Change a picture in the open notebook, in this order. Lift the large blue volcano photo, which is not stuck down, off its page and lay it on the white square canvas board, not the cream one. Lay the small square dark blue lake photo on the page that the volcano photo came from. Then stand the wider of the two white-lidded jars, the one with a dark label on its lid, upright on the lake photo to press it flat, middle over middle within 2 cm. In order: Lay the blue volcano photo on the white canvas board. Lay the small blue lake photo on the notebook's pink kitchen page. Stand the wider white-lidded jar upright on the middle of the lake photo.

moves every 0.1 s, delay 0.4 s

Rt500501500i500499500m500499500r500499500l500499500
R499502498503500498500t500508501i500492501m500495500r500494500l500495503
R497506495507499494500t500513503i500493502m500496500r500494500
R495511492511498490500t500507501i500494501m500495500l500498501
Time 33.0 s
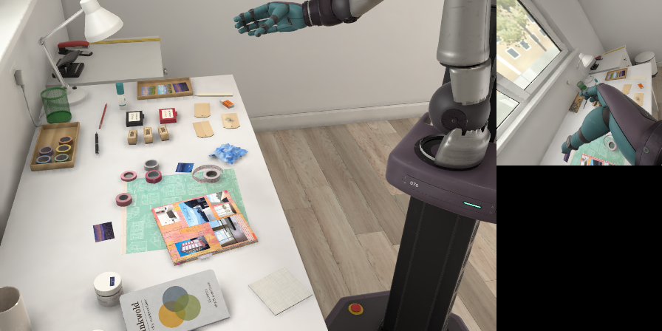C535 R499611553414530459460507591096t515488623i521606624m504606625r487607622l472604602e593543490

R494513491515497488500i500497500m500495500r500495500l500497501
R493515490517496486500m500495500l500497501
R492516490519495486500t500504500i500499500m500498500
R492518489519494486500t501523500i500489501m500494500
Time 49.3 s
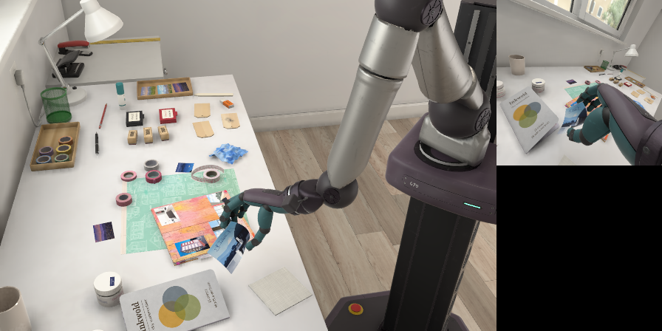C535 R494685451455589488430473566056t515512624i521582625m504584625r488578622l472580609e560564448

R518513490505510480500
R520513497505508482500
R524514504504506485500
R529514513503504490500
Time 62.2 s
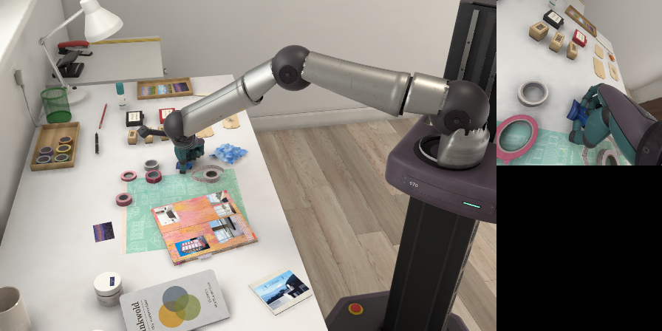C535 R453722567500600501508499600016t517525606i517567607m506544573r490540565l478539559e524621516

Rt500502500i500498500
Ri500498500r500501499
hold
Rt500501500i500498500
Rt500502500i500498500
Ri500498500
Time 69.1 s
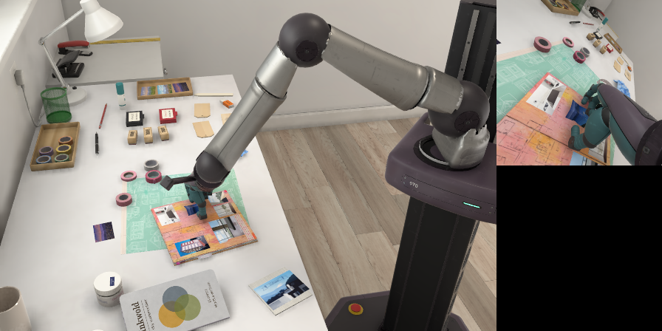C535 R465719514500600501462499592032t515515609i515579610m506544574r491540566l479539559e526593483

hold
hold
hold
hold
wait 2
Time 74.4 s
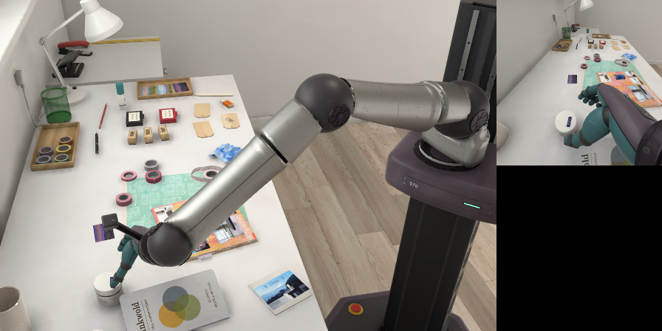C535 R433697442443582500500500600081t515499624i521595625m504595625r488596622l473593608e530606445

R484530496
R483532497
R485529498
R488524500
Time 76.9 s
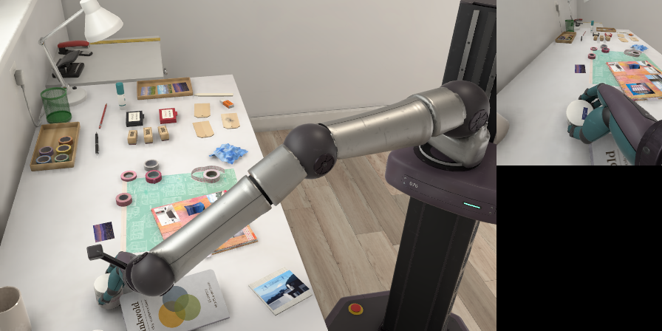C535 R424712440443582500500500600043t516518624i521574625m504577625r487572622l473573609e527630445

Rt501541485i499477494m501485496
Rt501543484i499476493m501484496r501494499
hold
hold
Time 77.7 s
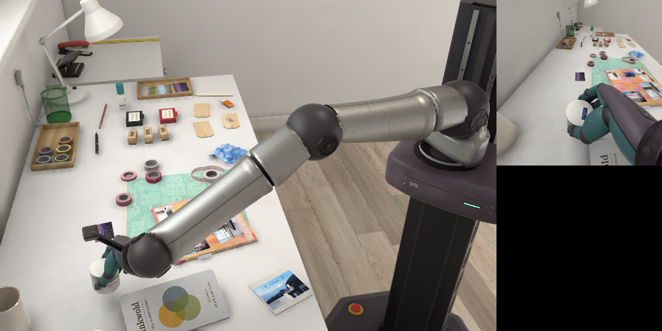C535 R424701440443582500500500600042t517518624i521574625m504576625r487571622l473570609e527620445

R529484553499513497500
R531487556499514497500t500542484e505465517
R532490557499515497500
R532493558500515498500
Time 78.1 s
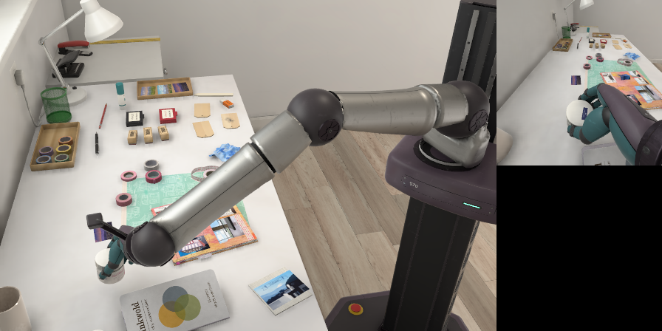C535 R427697446443582502504500600042t517518624i521574625m504576625r487571622l473570609e528611447

R532496558500515498500
R532499558500515498500
R531502557500515498500
R531505557500515499500
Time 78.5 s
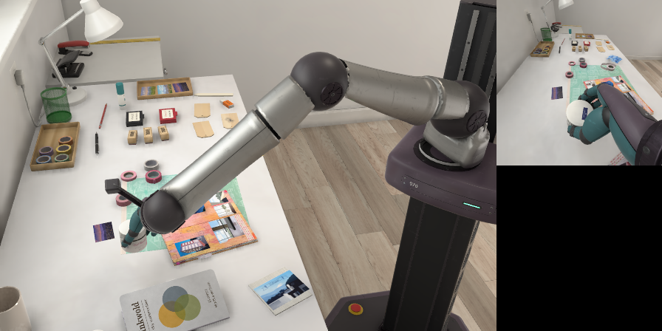C535 R437692464447584509519501598042t516518624i521574625m504576625r487571622l473570609e529598454

R531509556501515499500e498495516
R531513555501514499500t500542485e497499515
R529519552501513500500e494505514
R527525548500511500500e492510514
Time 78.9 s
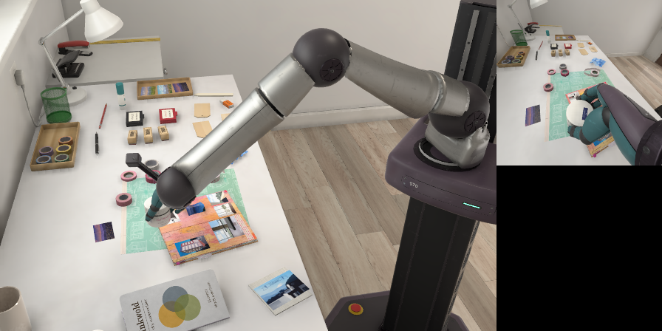C535 R447692484451585518536501593042t516518624i521574625m504576625r487571622l473570609e530591461

R522530538500508500500
R516531528500505500500t500541485i499477494
R510528516
R506522509t500540486
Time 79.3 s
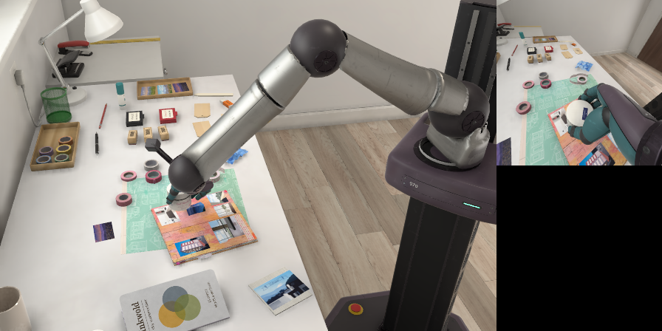C535 R457696503455585526551500586043t515518624i521574625m504576625r487572622l473570609e529590466

R503513504
hold
hold
R501500500
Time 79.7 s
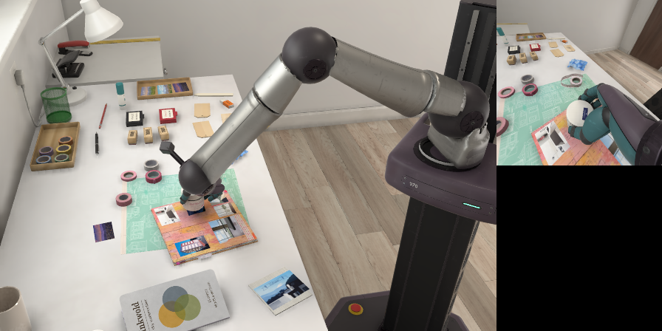C535 R463707514457585529557500582043t515517624i521573625m504576625r487572622l473570609e526595469

hold
hold
R501501500
R501502500
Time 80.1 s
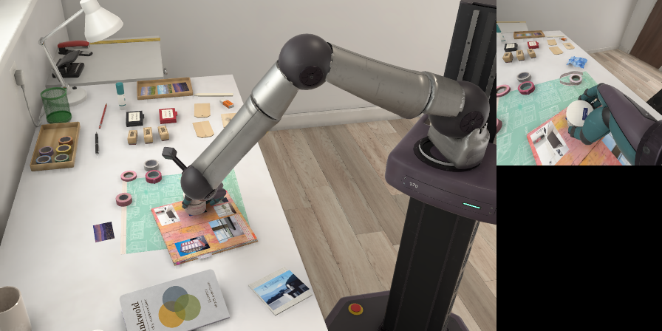C535 R464710515457585530557500582043t515517624i521573625m504576625r487572622l473570609e525598470

hold
R501502500
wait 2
R501501500t500535490i499481496m500487497r501494499
R501500500t500515498i500492499m500494499r500498500
R501499500t500499500i500501500m500501500r500501500l500501500
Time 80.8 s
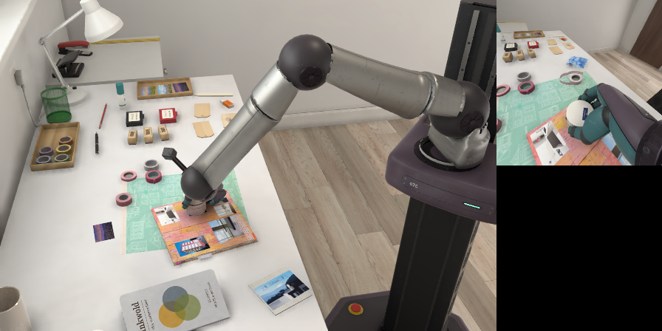C535 R464710515457585530557500582043t515517624i521573625m504576625r487572622l473570609e525598470

Rt500498500i500503500m500503500r500503500l500503500
Rt499497499i500504500m500505500r500505500l500505500
Rt500487500i500514500m500514500r500517500l500518500
Rt500481500i500519500m500518500r500521500l500523498
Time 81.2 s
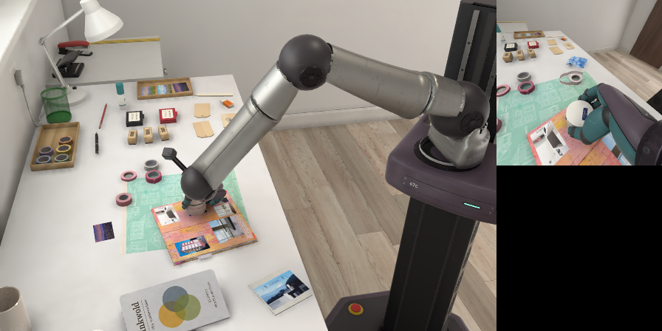C535 R464710515457585530557500582044t515516624i521574625m504576625r487572622l473570609e525598469

Rt500486500i500515500m500512500
Rt500495500
R502497500
R505490498
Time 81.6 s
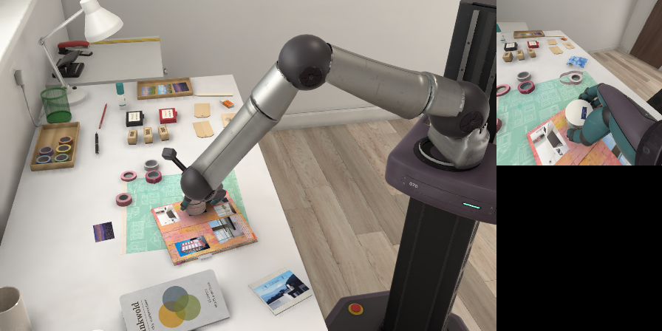C535 R464710515457585530557500582063t515507624i521584626m504587626r487584622l472584610e525598470

R509481495
R513467491
R517456489
R519447488
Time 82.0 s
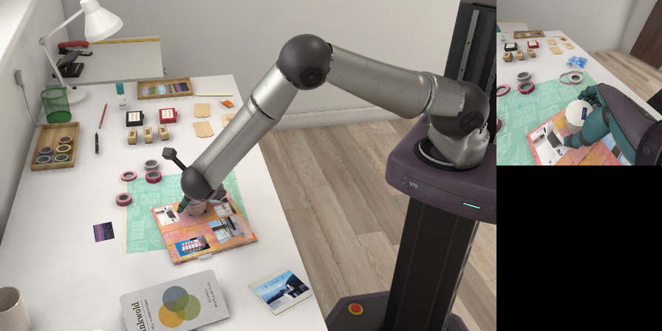C535 R464710515457585530557500582082t515498624i521595626m504595626r487595622l472596607e525598470

R519445488
R516449489e528461496
R513455492
R511463494
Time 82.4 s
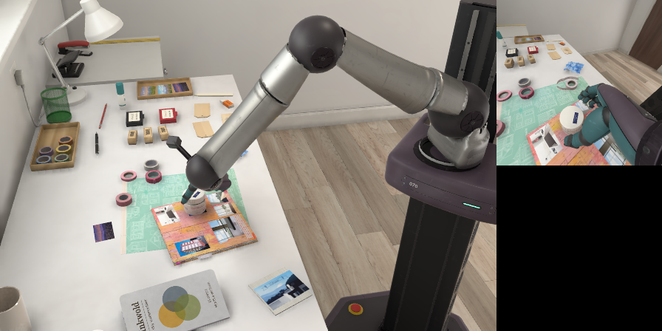C535 R468699512457585530557500582082t515498624i521595626m504595626r487595622l472596607e529589469

R508472496
R505482497
R503491499
hold
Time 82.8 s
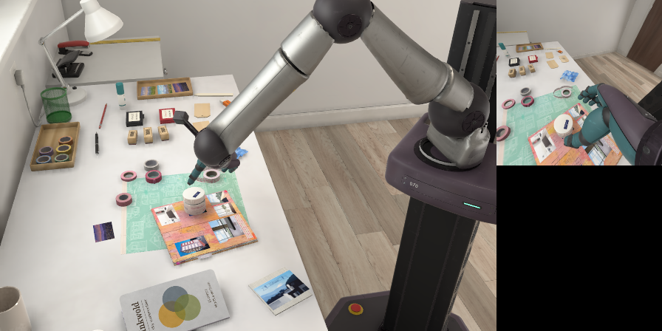C535 R473682508457585529557500582082t515498624i521595626m504595626r487595622l472596607e539575468

hold
hold
hold
hold
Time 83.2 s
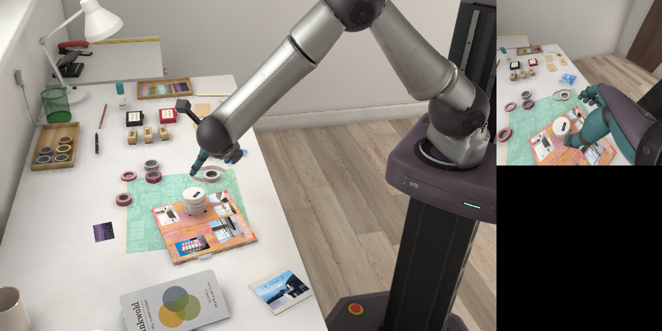C535 R474677507457585530557500582082t515498624i521595626m504595626r487595622l472596607e543570468

hold
hold
hold
hold
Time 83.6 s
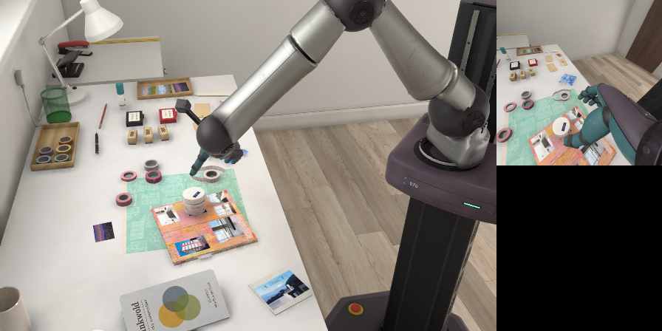C535 R474676507457585530557500582082t515498624i521595626m504595626r487595622l472596607e543570468

hold
hold
hold
hold
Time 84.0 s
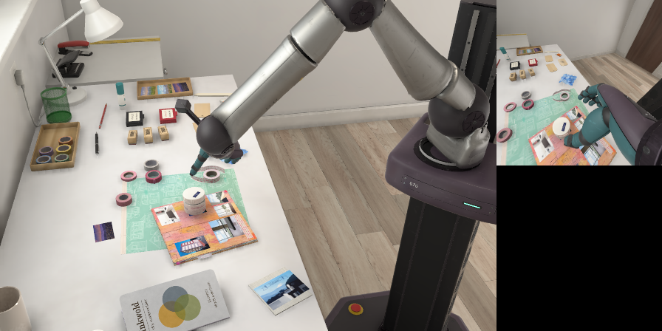C535 R474676507457585530557500582082t515498624i521595626m504595626r487595622l472596607e543570468

done
